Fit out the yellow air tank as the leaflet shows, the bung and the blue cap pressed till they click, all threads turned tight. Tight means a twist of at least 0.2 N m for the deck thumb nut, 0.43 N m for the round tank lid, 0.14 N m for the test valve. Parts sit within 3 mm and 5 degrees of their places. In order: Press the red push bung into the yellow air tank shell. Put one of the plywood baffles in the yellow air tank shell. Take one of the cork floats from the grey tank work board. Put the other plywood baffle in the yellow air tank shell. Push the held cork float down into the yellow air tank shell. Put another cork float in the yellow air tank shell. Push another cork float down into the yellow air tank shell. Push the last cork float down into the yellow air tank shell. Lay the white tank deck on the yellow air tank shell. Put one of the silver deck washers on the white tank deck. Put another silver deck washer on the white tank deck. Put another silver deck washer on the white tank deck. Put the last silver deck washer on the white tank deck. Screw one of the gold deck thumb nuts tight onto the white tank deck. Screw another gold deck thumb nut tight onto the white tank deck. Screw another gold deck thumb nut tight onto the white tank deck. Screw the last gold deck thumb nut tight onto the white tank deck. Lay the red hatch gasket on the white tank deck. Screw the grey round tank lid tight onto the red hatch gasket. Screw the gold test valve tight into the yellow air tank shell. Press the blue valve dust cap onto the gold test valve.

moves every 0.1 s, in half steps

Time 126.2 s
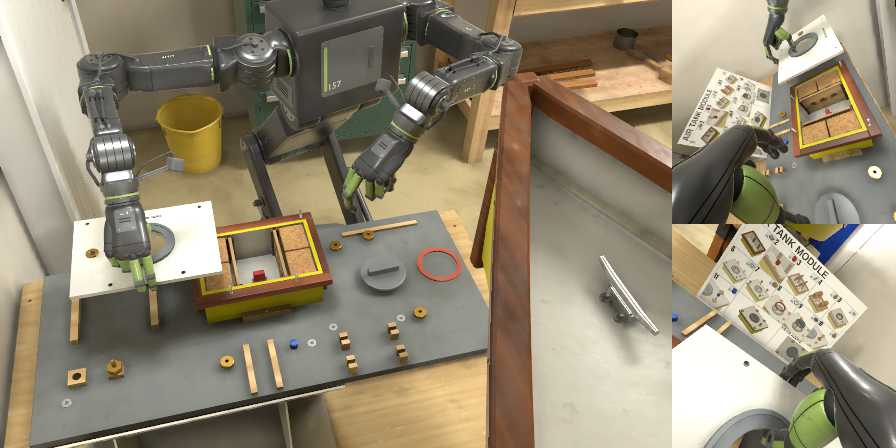C544 R418724451500600499524499403056t515511625i524582625m506582625r490542556l478542551e383681545 L520709486500600500583500556078t515500625i524407626m507407625r490460566l479461560e587675554

R621492530
R619502531
R619512531
R615522529
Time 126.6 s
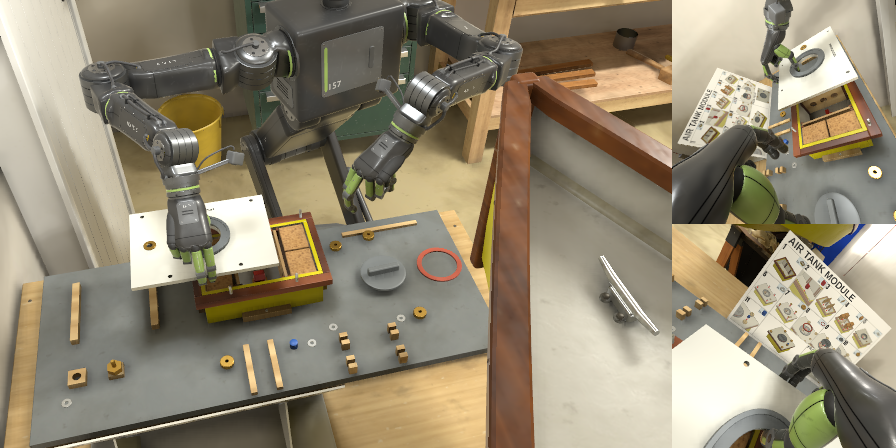C544 R444726457500600499524499403056t515511625i524582625m506582625r490542556l478542551e386682538 L520709486500600500583500556078t515500625i524407626m507407625r490460566l479461560e587675554

R612528527502498499500
R595528524
R573524520
R552516515
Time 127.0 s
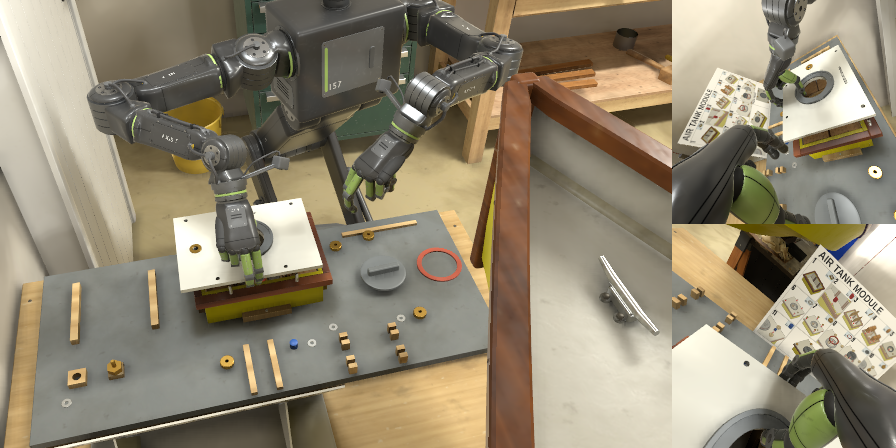C544 R463733461500600499525499403056t515511625i524582625m506582625r490542556l478542551e391687528 L520709485500600500583500556078t515500625i524407626m507407625r490460566l479461560e587675554

R535510512
R521504510
R509500506503500500500
hold
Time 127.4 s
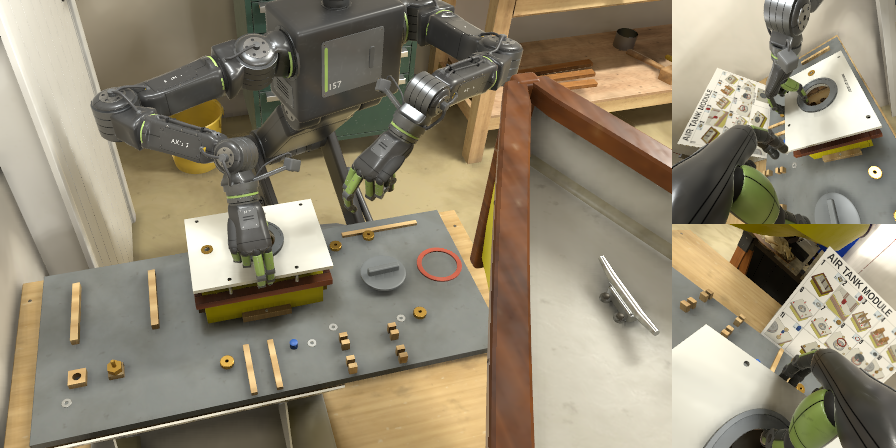C544 R466735462500600500525500403056t515511625i524582625m506582625r490542556l478542551e394689524 L520709486500600500583500556078t515500625i524407626m507407625r490460566l479461560e587675554

R501494502
hold
R501498502
R500502500504500499500
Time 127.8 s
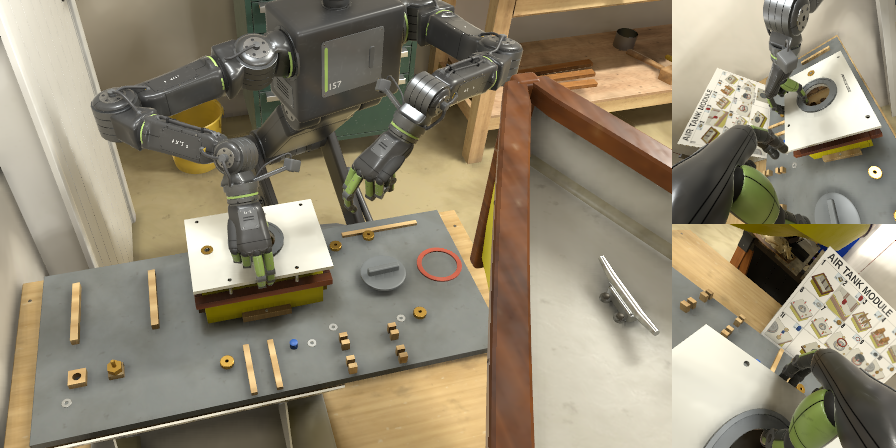C544 R466735462500600500525500403056t515511625i524582625m506582625r490542556l478542551e394689524 L520709486500600500583500556078t515500625i524407626m507407625r490460566l479461560e587675554

R499506498506500501500
R500506500
R501506502
R500504503
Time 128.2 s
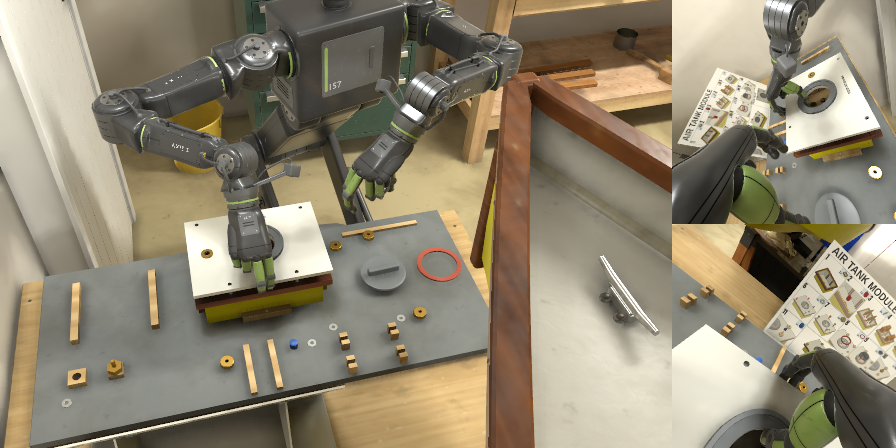C544 R466737461500600502525502403056t515511625i524582625m506582625r490542556l478542551e394690524 L520709485500600500583500556078t515500625i524407626m507407625r490460566l479461560e587675554

R501504504
R501506504
R501504502t503552481r500501500
R501498502
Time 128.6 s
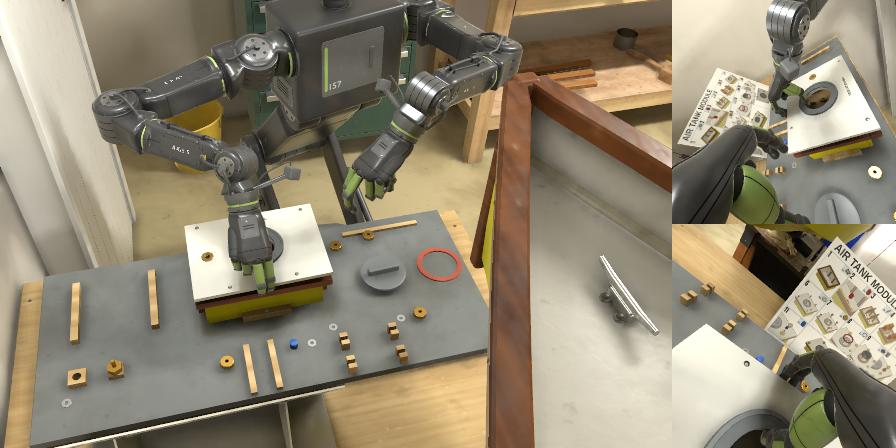C544 R466739461500600502525502403056t515511625i524582625m506582625r490543556l478542551e394690524 L520709486500600500583500556078t515500625i524407626m507407625r490460566l479461560e587675554

hold
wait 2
R500500503
R500506503
R501508504
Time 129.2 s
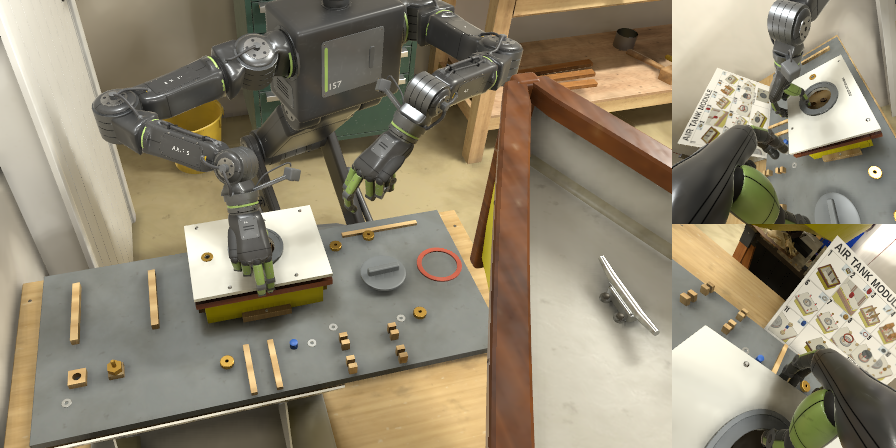C544 R466740461500600502525502403056t515511625i523582625m506582625r490543556l478542551e394690524 L520709486500600500583500556078t515500625i524407626m507407625r490460566l479461560e587675554

R502508503
R502508503
R500508503t503541489i499479496m500480495
R500504503t501515499i500493500m500493499
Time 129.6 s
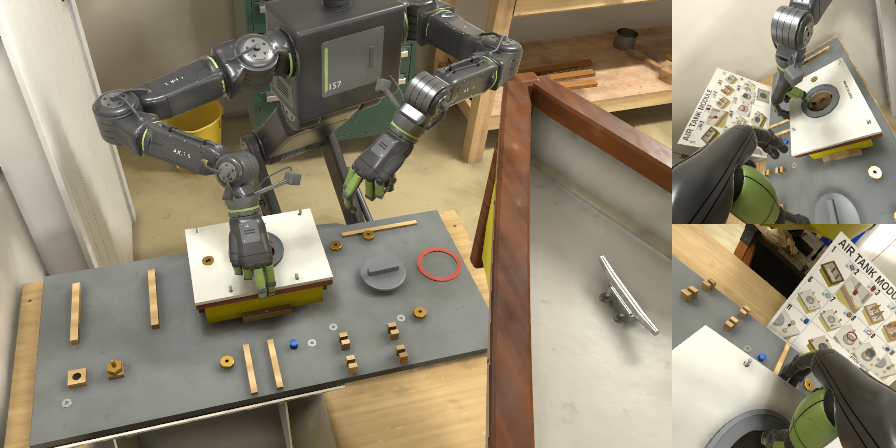C544 R466742461500600502525502403056t514511625i524582625m506582625r490543556l478542551e394690524 L520709486500600500583500556078t515500625i524407626m507407625r490460566l479461560e587675554

Rt500499500i500501500m500501500
Rt500497500i500503500m500503500
Rt500496499i500505500m500505500
Rt500486499i500515500m500515500r500498504l500498504
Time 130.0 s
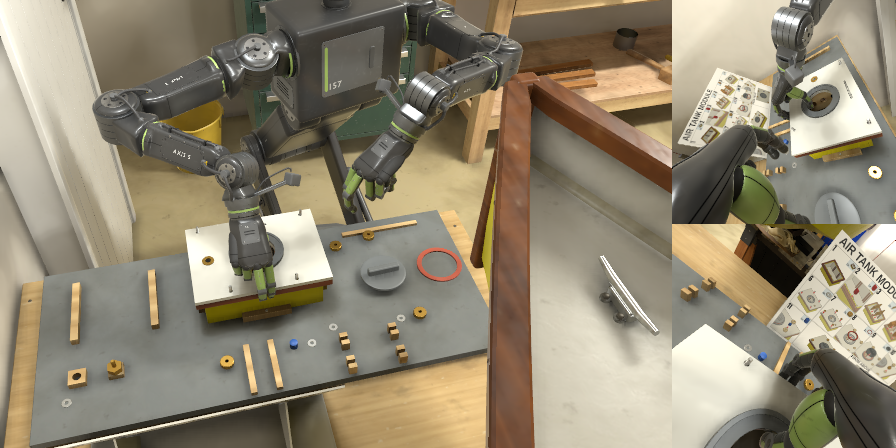C544 R466743461500600503525503403064t515507624i524586625m506586625r490543556l478542551e394690524 L520709485500600500583500556078t515500625i524407626m507407625r490460566l479461560e587675554

Rt500490499i500511500m500512500r500499503l500499503
Rt500496500i500502500m500503500r500498507l501498506
R501494502t500503500m500496500l501500503
R501482502i500497500r500500504l500500503
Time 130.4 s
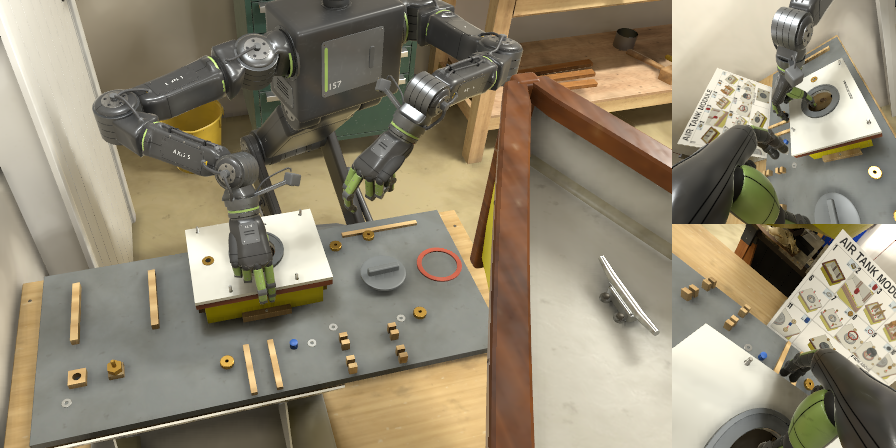C544 R466743461500600503525503403082t515498624i524594626m506595625r490541562l478540556e394690524 L520709486500600500583500556078t515500625i524407626m507407625r490460566l479461560e587675554

R501468502r500500502l500500502
R501462504r500500502
R501462504
R501474502l500500501
